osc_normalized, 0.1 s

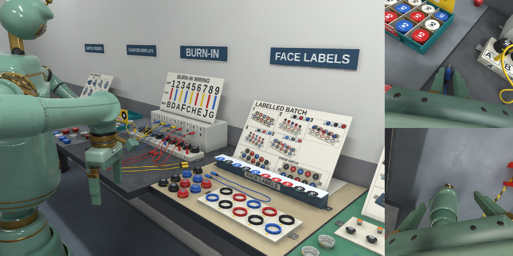R 284 -369 157, -1 0 -100, -54 -84 0, 110. L 396 572 22, 50 50 -70, 71 -70 0, 21. Base. Camera 228 -1131 528, 34 90 -28, 93 -36 -1

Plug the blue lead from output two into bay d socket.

[0.000, 0.000, 0.000, 0.000, 0.000, 0.000, -1.00, 0.002, 0.000, -0.014, 0.000, 0.000, 0.000, 0.63, 0.000, 0.000, 0.000]
